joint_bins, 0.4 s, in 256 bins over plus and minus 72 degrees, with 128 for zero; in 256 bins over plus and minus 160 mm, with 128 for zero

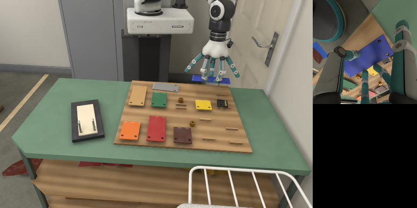R joints -28 25 117 -7 33 52, 500 217 84, 11 -2 -99, 94 -31 11, 49, tips 0 -34 146, 103 -34 138, 18 27 145, -18 27 146, -102 -33 138. Torso joints 712. Base. Camera 1319 -119 540, -81 12 -57, 12 99 3

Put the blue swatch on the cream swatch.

149 121 129 134 134 124 55 128 128 128 124 129 131 128 128 128 128 128 128 133 129 131 128 128 128 128
